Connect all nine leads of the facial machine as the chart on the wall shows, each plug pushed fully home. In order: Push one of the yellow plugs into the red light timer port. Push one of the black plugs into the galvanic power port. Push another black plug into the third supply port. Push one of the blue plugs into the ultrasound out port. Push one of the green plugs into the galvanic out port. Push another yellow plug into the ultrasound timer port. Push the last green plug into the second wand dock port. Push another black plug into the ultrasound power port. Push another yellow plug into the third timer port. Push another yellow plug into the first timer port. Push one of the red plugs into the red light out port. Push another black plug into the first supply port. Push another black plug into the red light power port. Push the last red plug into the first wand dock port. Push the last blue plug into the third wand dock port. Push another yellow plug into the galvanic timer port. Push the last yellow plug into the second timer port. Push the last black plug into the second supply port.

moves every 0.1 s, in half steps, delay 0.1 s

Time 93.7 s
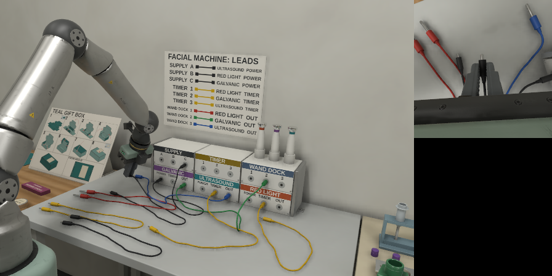C514 R435607544467589531569500573010e412495471

R547438491500534500500
R555446488500534500500e487480473
R564458485500534500500
R570468483500534500500
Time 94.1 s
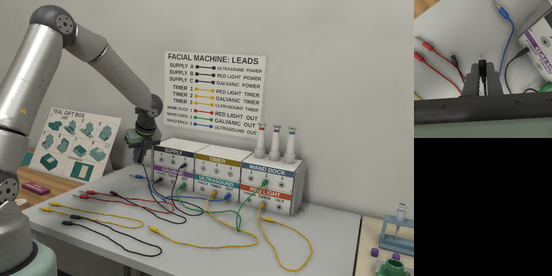C514 R447592541478589539587500549010e409489463

R575480481500536500500
R577490482500536500500
R577498480501534498500
R578502478501534498500
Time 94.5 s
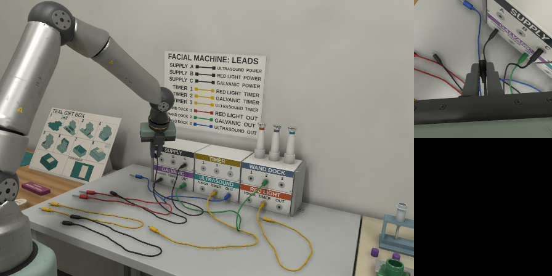C514 R461588537488589544596500527010e411488461

R578506478500534500500
R577512480500534500500e515514517
R573524480500534500500
R566536482501534498500
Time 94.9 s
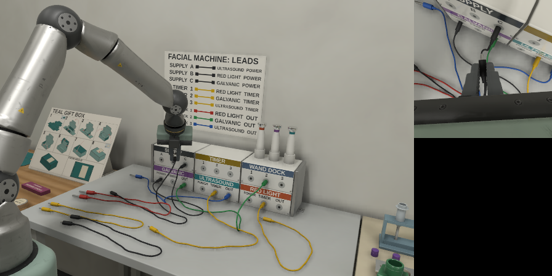C514 R481590532501589545600500498010e416491464

R555552488501536498500
R540566497500536500500
R529572508498534499500
R526570515498532499500
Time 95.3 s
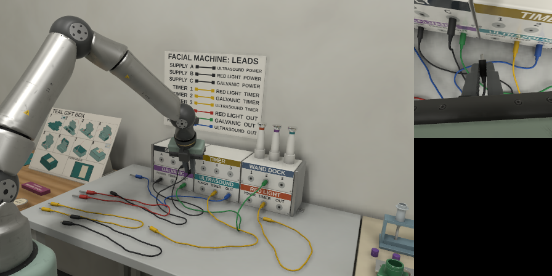C514 R492603530513589543596500471010e420498471

R520564519500526500500e508542544
R518556520501516498500
R512544518501508498500
R507532514
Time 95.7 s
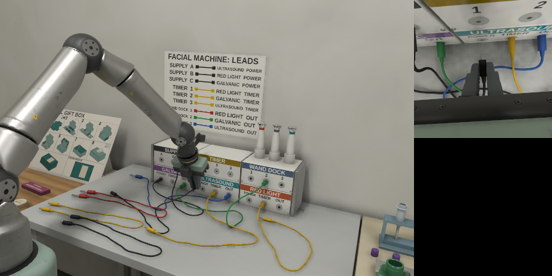C514 R496615534520589540590499456010e422505478

R503516508
R501506503
hold
hold
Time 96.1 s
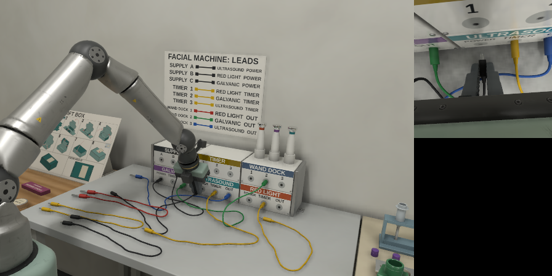C514 R497620536521589540589499455010e424508480

R501500507
R505500515
R508502518
R507502516
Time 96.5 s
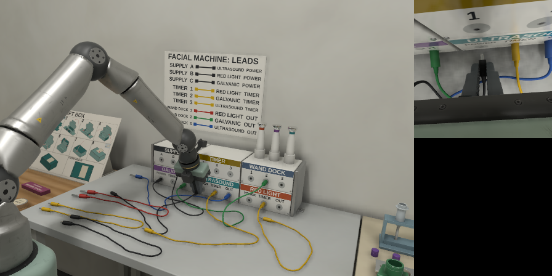C514 R498620538521589540589499455010e424510482

R507500514502500501500
R507498514
R508498516
R509500521
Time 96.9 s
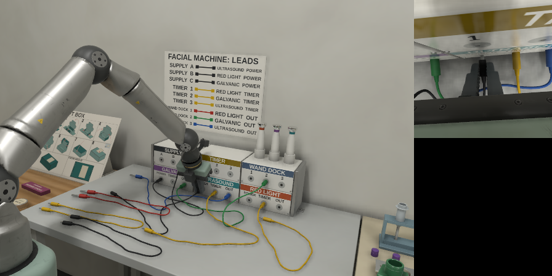C514 R499620540520589540589500455010e425512483

R512500524
R513500527
R511500522
R509500521
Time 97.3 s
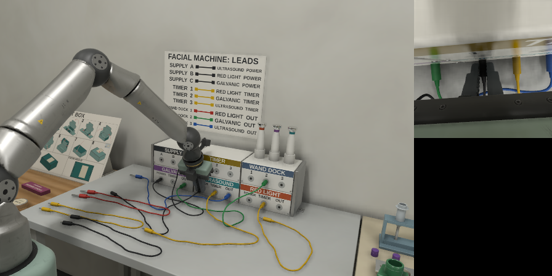C514 R500620542519590539589500455010e425514485

R504500510
R499500502
R498500499
hold
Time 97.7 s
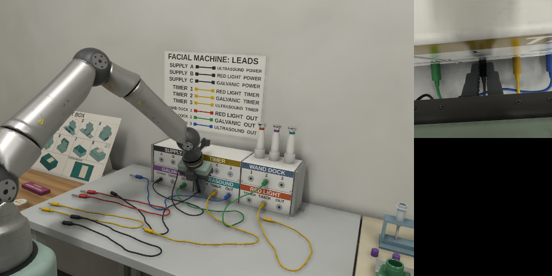C514 R500620542521589540589500455010e425512483

hold
R498500499499500502513
hold
hold
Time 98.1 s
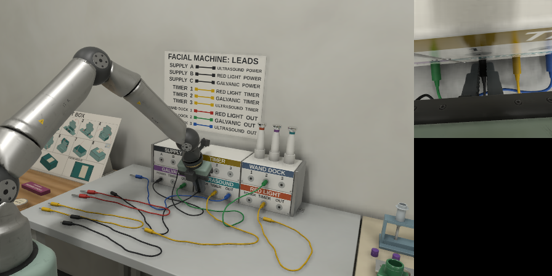C514 R500620541520589541589500455023e425512483

hold
R500498500
R500496500
R498488495
R494474489e483482493
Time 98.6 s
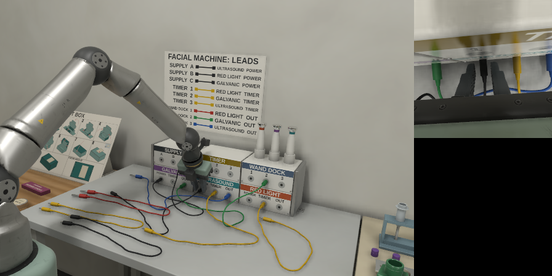C514 R500619541520589541589500455023e425512483

R489466480500494500500
R485466474498482499500
R480470464497470501500
R475476455497464501500
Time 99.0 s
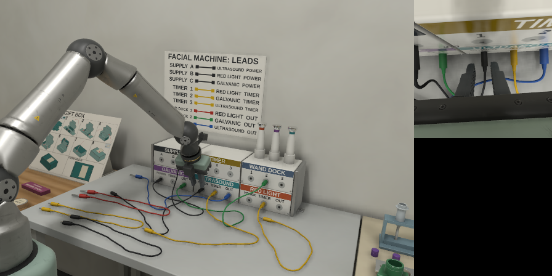C514 R497612536517589542593500463023e423504477

R474484448497464501500
R470490447497464501500
R470494447497464501500
R471498445496464500500e504482474
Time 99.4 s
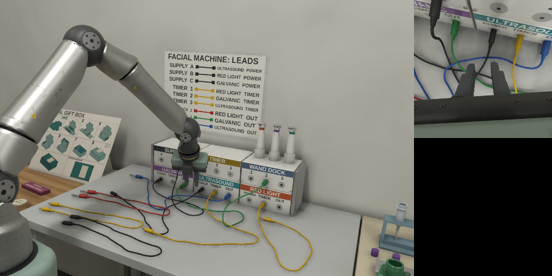C514 R491609527506590543599500487023e425499469

R469500444496462500500e503486477
R468500446496462500500
R471500445496464500500
R471500445497464501500
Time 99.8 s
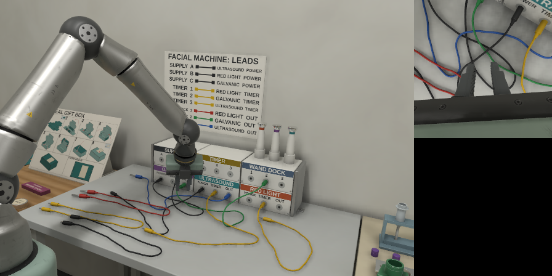C514 R484608513493591540598499519023e426494462

R471500445497464501500
R472500443496464500500
R472502443496462498500
R472500443498462499500
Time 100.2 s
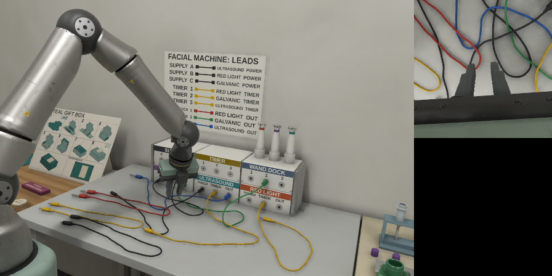C514 R477608500482592534589500546023e427491456

R472500443498464499500
R472502443496464498500e493490486
R472504443496464498500
R471506445496464498500
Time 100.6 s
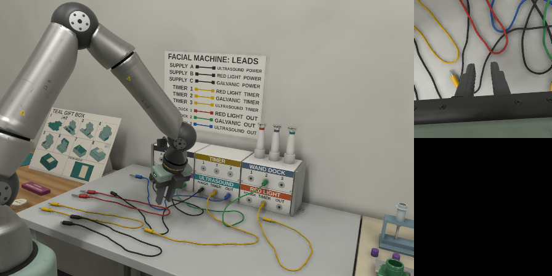C514 R471609489476593528575500566023e427489453

R474508446496466498500
R479512457498470499500
R485516468499478497500
R492522477498488499500
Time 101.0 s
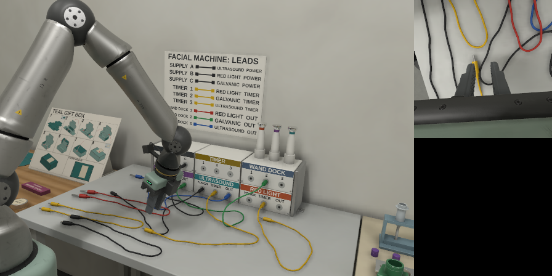C514 R465611477471594518553500584023e426487449

R496520490500494500500
hold
R498502499
hold
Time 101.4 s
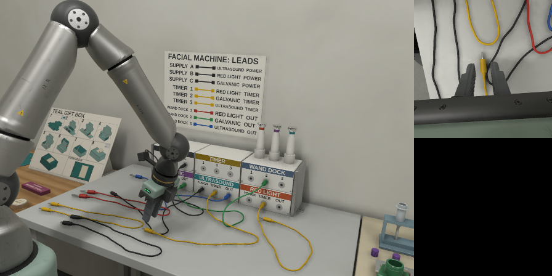C514 R464614475470594517550500587023e428488450

R500500500
R492506503500500500494
R480516511
R474528515500502500500
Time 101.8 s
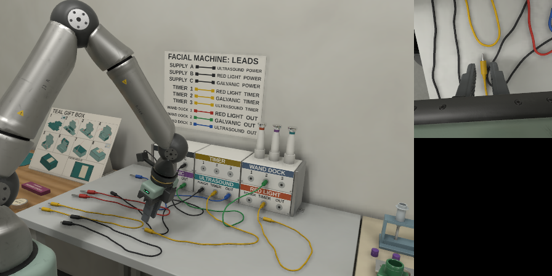C514 R463615475470594517550500587017e428488450

R477536514
R487536505
R506530496
R519518491e518516514
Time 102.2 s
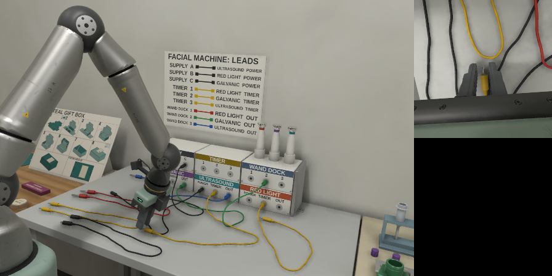C514 R460623477471594517551500586017e431491454

R522508488
R520502489
R518502488
R512502492
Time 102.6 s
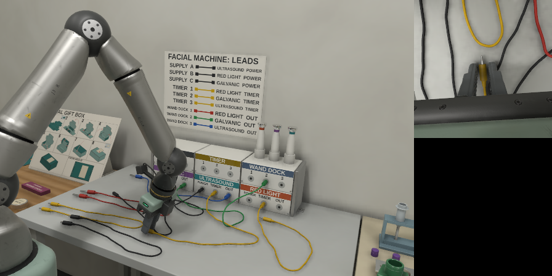C514 R463624475470594518551500586017e433493454

hold
hold
hold
R501504498497500501500
R501506498497500501483
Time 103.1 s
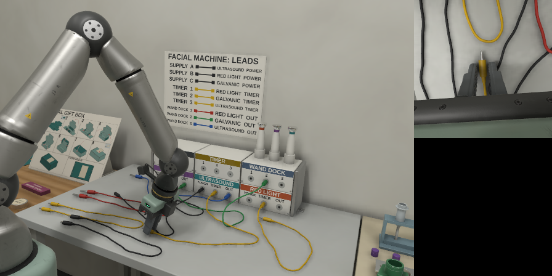C514 R464624474470594517550500586017e434493454

hold
hold
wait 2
R501502498
R501498498
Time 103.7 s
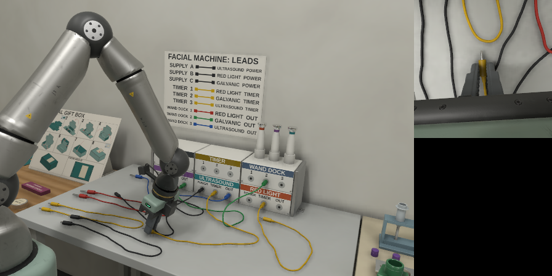C514 R465624475470594517550500586011e434493454

R502488501
R503474503500502500500
R506462507500510500500
R513456512500520500500
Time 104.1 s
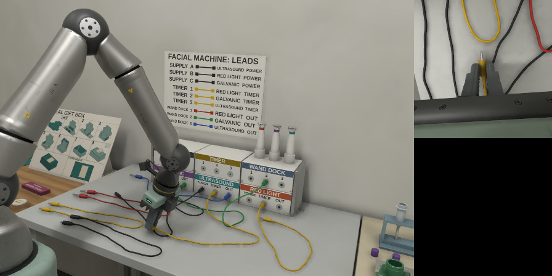C514 R465620475470594517552501585011e432492453

R525458523500530500500
R536462532500536500500
R542470539500536500500
R545476542500536500500
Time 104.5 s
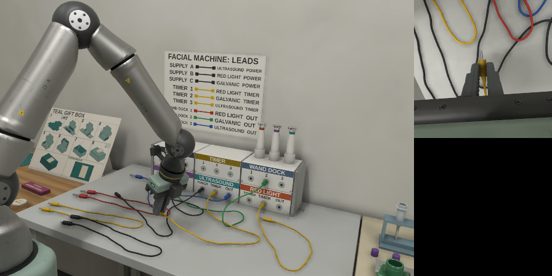C514 R473610482476594524573501569011e428489451

R548482541500536500500e499508519
R550486542501538498500
R549488544501538498500
R550488542500538500500
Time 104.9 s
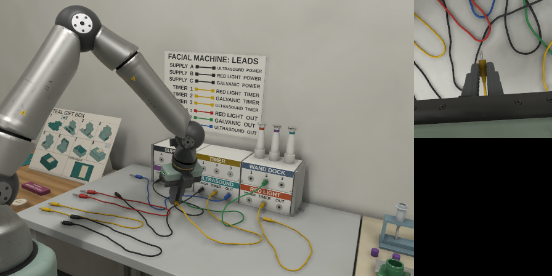C514 R484607491484594530589500545011e428491455

R549488544500536500500
R549486544501536498500
R549488539501538498500
R551488540501538498500
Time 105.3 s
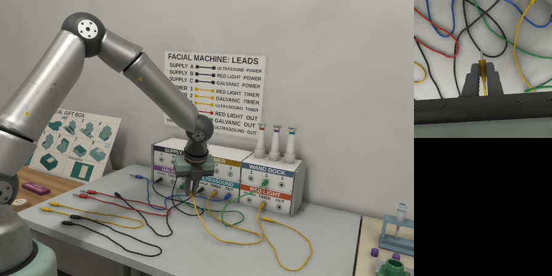C514 R495604500494594533598500518011e430494460

R550488542500536500500e500522532
R550488542500536500500
R550488542501538498500
R550488542501538498500
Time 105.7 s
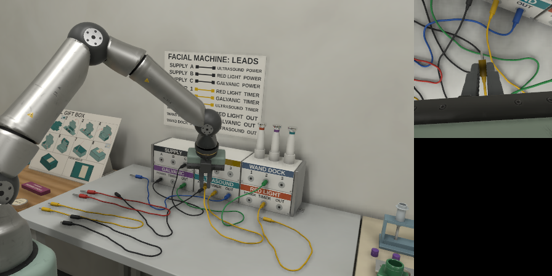C514 R506601510504594534599500489011e430499467

R548490541501536498500
R548494541500536500500
R541496538500532500500
R533502535501526498500
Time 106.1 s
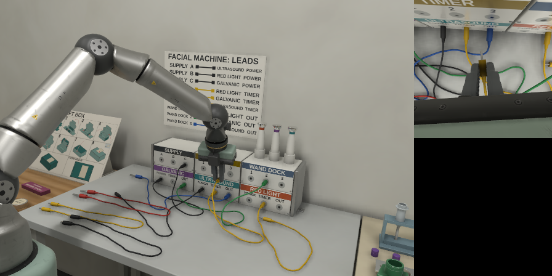C514 R515600518511594532594500465011e431504472

R525506528501518498500
R519510523500510500500e504526523
R509508515
hold
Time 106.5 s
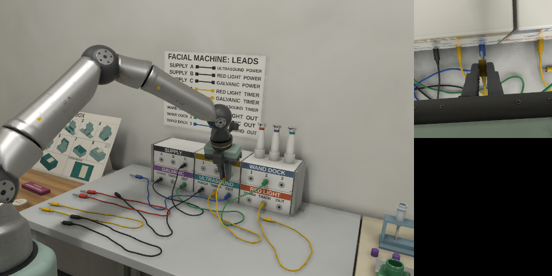C514 R520601524515594530589500455011e432510478

hold
R502496505501500498500
R504494510503500499500
R506494511
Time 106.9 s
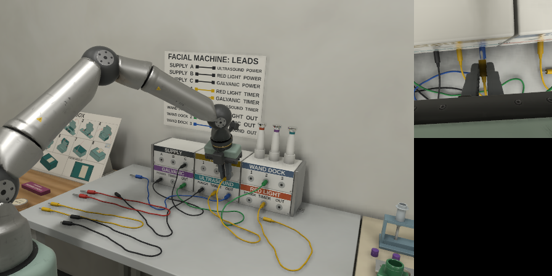C514 R521601525516594530589499455011e432511479

R508498512
R507500516
R508500518
R509500519
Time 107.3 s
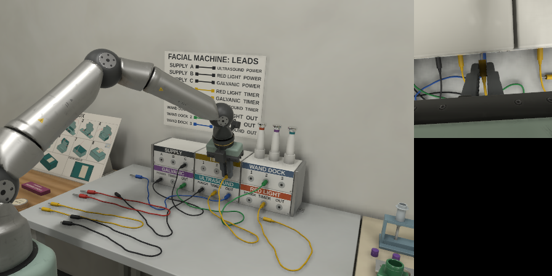C514 R522600528516594531589500455011e434513479

R511502520
R511502522
R511502522
R512502522
